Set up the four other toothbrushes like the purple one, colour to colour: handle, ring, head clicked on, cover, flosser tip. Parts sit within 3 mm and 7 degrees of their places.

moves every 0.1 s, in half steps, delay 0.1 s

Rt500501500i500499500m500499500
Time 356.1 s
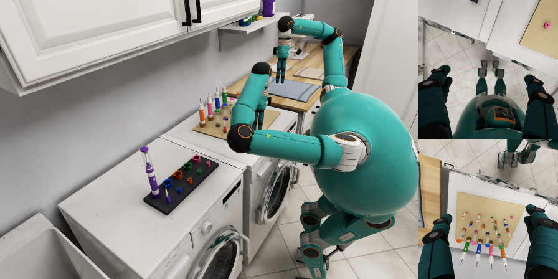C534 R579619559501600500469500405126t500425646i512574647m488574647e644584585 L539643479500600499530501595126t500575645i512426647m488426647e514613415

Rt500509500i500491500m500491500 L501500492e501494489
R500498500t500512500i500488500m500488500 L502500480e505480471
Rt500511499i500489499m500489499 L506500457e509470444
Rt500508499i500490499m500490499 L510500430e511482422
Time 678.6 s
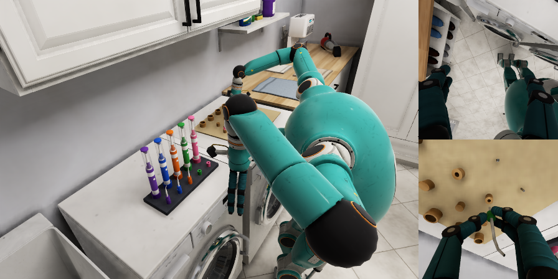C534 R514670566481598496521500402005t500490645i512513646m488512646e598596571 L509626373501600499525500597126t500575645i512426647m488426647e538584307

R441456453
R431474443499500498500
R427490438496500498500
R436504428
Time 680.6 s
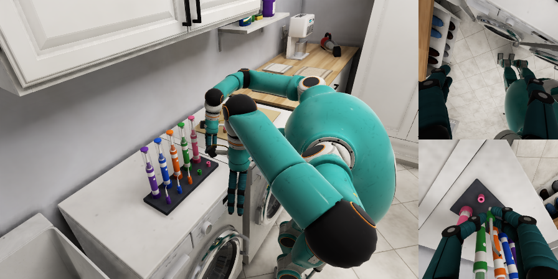C534 R484664470483598491523495403005t500490645i512512646m488512646e529614542 L509626373501600499525501597126t500575645i512426647m488426647e538584307

R451530475t500505498
R464534491
R480532498
R493524501t500506498i500495498m500496499
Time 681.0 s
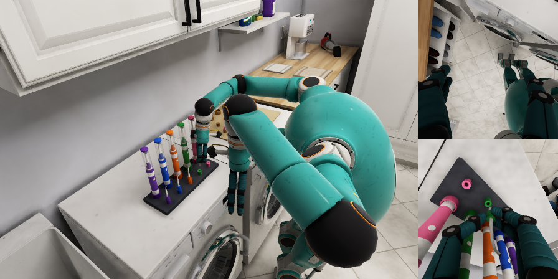C534 R474670463483598491523495403005t500490645i512512646m488512646e523618533 L509626373501600499525501597126t500575645i512426647m488426647e538584307

R498512501
R498506501
R500504500
R500504500
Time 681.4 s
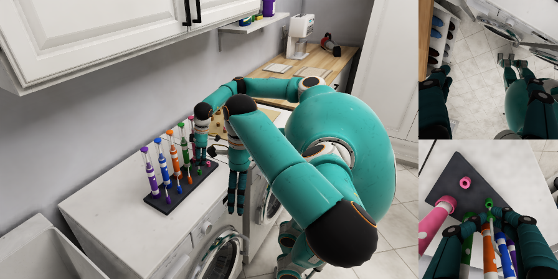C534 R473674463483598491523495403005t500490645i512512646m488512646e523620533 L509626373501600499525500597126t500575645i512426647m488426647e538584307

Rm500495498
hold
Rt500506497i500494498
hold
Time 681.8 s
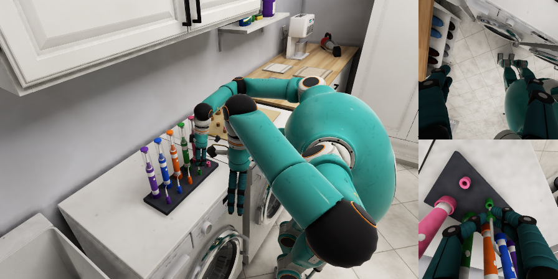C534 R473674463483598491523495403005t500490645i512512646m488512646e523620533 L509626373501600499525500597126t500575645i512426647m488426647e538584307

hold
R502502499504502499500
R502504499509504498500
R500508497509504498500
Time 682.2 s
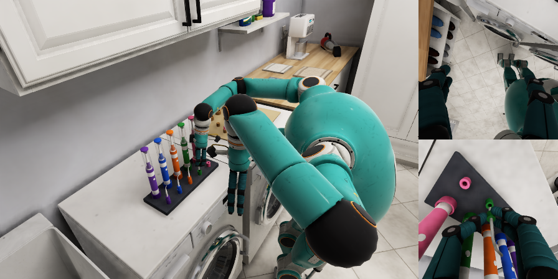C534 R473674463483598493522497403005t500490645i512512646m488512646e522619531 L509626373501600499525501597126t500575645i512426647m488426647e538584307

R500512497506502498500t500507498m500494498
R500512500i500494498
R500512500
R500516500t500507497
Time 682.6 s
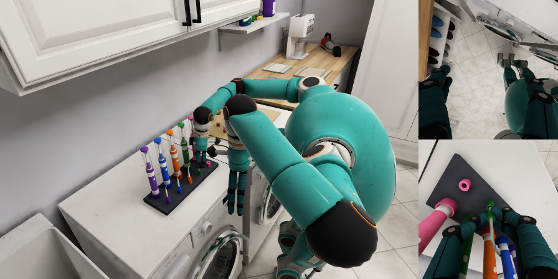C534 R473676463484599497521500402004t500490645i512512646m488512646e521620530 L509626373501600499525500597126t500575645i512426647m488426647e538584307

R500520500
R500518500
R500514500
hold
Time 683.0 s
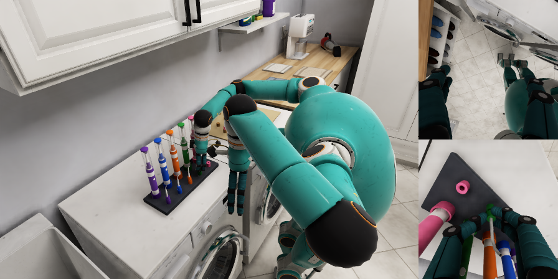C534 R473680463484599497521500402004t500491645i512512646m488512646e522622530 L509626373501600499525500597126t500575645i512426647m488426647e538584307

hold
R500504500t500505498i500495499m500496499
Rt500502499i500498499m500499499
Rt500499500i500501500m500501500
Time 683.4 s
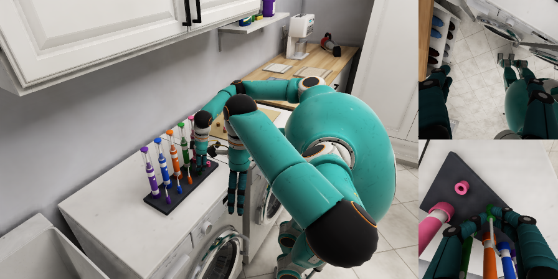C534 R473681463484599496521500402004t500491645i512512646m488512646e522622530 L509626373501600499525500597126t500575645i512426647m488426647e538584307

R501504502t500498500i500503500m500502500
Rt500497500i500504501m500503500
Rt500496500i500505501m500505500
Rt500488500i500513501m500512500
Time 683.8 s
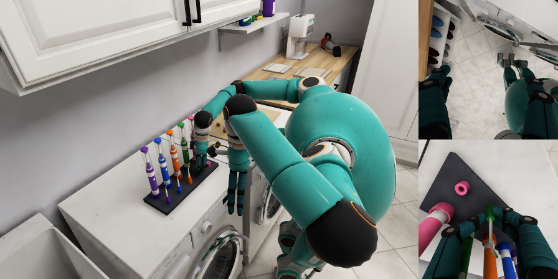C534 R473681463484599496521500402009t500487646i512513645m488515646e522622530 L509626373501600499525500597126t500575645i512426647m488426647e538584307

Rt500490500i500516502m500509501
Ri500509501m500504501
Ri500500501
Ri500497500m500499500
